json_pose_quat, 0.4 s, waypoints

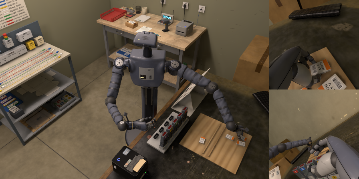R 497 93 1104, -74 66 -10, 64 74 20, 28, tips 15 25 124, 23 68 126, 6 68 125, -10 41 66, -21 39 59. L 379 785 874, 16 30 -94, 88 -48 -1, 17, tips 15 -25 124, 16 -71 125, 7 -44 71, -10 -40 63, -21 -40 56. Base. Camera 1592 205 2362, -74 -16 -66, -17 98 -4
{"right": {"position": [0.497, 0.093, 1.104], "rotation": [0.600, -0.195, -0.715, -0.300], "gripper": 0.028, "thumb": [0.015, 0.025, 0.124], "index": [0.023, 0.068, 0.126], "middle": [0.006, 0.068, 0.125], "ring": [-0.010, 0.041, 0.066], "little": [-0.021, 0.039, 0.059]}, "left": {"position": [0.379, 0.785, 0.874], "rotation": [0.091, -0.846, -0.504, -0.147], "gripper": 0.017, "thumb": [0.015, -0.025, 0.124], "index": [0.016, -0.071, 0.125], "middle": [0.007, -0.044, 0.071], "ring": [-0.010, -0.040, 0.063], "little": [-0.021, -0.040, 0.056]}, "base": [0.000, 0.000, 0.000]}

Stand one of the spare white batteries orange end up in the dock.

{"right": {"middle": [0.006, 0.069, 0.126], "ring": [-0.010, 0.040, 0.066]}, "left": {"position": [0.379, 0.785, 0.877], "gripper": 0.003, "thumb": [0.016, -0.040, 0.120], "index": [0.017, -0.056, 0.121], "middle": [0.007, -0.044, 0.067], "ring": [-0.010, -0.040, 0.058], "little": [-0.021, -0.039, 0.053]}}
